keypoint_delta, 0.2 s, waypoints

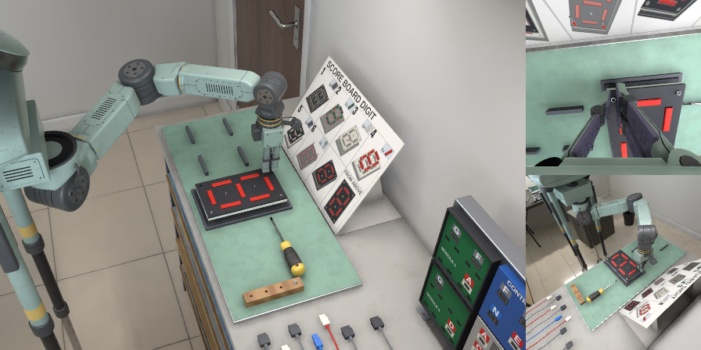R 21 1045 1197, 0 100 1, 24 1 -97, 8. Base. Camera 1115, 0 67 74, 100 0 0

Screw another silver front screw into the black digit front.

R500500496512500492488500507 B500500500
